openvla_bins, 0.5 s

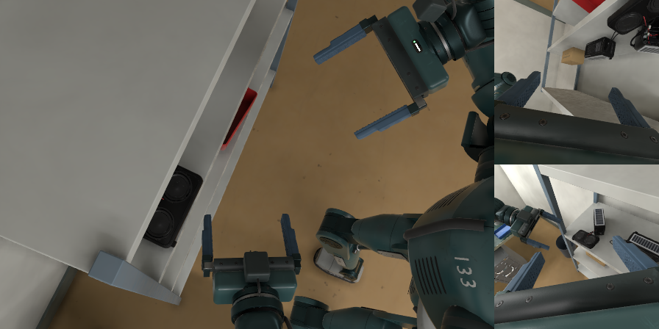R 132 -97 608, -82 46 33, -43 -89 18, 110. L 0 92 687, -9 -73 68, -99 -1 -14, 110. Camera 1805, 9 -32 -94

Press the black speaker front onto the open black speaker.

128 128 128 128 128 128 255 120 123 160 175 58 174 255
